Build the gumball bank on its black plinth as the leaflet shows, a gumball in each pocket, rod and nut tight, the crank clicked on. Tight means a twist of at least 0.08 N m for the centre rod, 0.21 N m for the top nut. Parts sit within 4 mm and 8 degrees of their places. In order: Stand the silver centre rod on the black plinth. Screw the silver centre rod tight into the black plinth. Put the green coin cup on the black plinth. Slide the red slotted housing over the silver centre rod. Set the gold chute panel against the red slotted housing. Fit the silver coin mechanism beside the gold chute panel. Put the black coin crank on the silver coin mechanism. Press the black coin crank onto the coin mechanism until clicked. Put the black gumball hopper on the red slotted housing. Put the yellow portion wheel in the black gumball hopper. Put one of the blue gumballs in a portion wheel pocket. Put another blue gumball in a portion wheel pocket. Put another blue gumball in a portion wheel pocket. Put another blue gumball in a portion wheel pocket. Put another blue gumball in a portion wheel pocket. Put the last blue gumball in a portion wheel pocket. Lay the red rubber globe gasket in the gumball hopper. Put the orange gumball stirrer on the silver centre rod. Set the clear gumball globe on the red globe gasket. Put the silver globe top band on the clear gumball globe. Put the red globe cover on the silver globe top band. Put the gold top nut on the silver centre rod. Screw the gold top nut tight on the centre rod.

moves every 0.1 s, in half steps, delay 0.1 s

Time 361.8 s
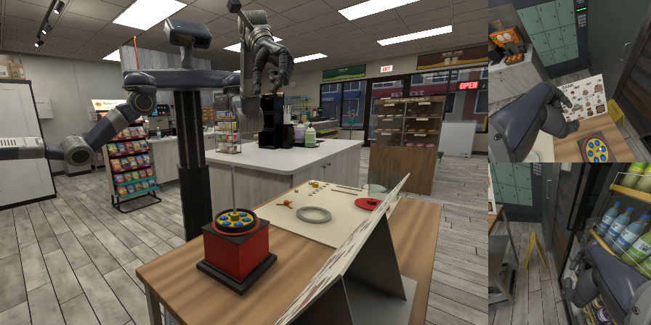C514 R327563372541591498520489403008t517531606i518564608m507543574r490540566l479539559e342532460 L513490384472590468423498563016t515475624i515432625m506457575r490460566l479461559e505510459

hold
hold
hold
hold
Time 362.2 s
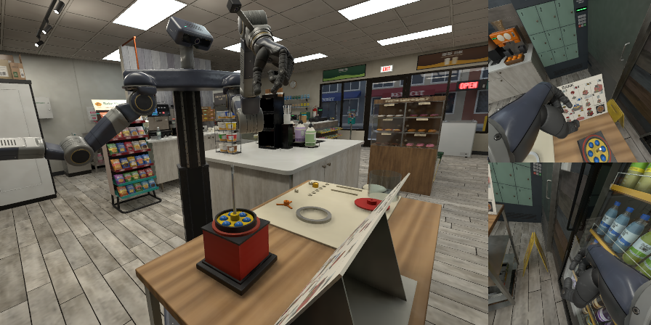C514 R327563372541591498520489403008t517531606i518564608m507543574r490540566l479539559e342532460 L513490384472590468423498563016t515475624i515432625m506457575r490460566l479461559e505510459

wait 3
Lt500501501i500498501m500500501
Lt499510502i500490502m499501511
Lt499523501i502476501m498487534
Lt500530498i506472499m498457546
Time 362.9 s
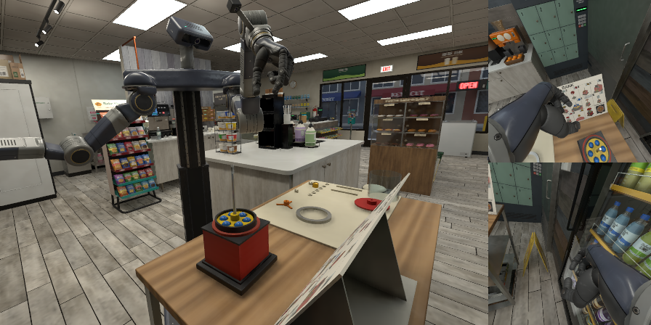C514 R327563372541591498520489403008t517531606i518564608m507543574r490540566l479539559e342532460 L513490384472590468423498563033t514486626i516419628m505457590r490460566l479461559e505510459

Lt501523498i505479498m500446536
Lt501516497i506487497m502456514
Li504493498m502475501
Lm501488499
